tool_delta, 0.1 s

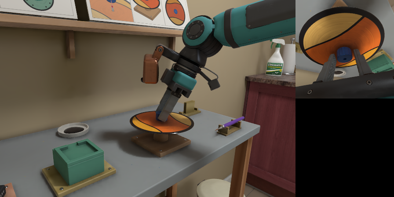R 42 178 535, -44 90 -4, 10 0 -99, 41. Camera 265, 1 25 97, 100 -2 0

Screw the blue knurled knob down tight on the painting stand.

R500500502500517500500
